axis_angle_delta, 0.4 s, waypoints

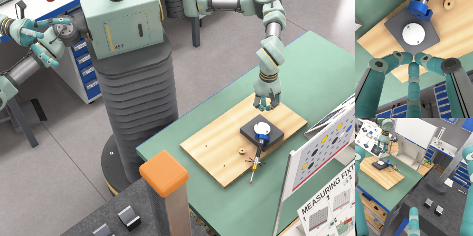R 266 -255 483, 65 75 -7, 74 -65 -17, 142, tips 0 -82 147, 71 41 147, -71 41 147. L 535 372 181, -1 0 -100, 30 -95 0, 5, tips 0 10 146, 9 -5 147, -9 -5 147. Base. Camera 1440 -166 1370, -62 15 -77, 31 95 -7

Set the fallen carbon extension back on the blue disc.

right rotation: -0.35 -0.94 -0.04 0.1
left position: 0.0 0.0 0.0; rotation: -0.02 0.00 -1.00 32.2; gripper: 0.4; thumb: 0.0 0.0 0.0; index: 0.0 0.0 -0.1; middle: 0.0 0.0 -0.1
base: 0.0 0.0 0.0
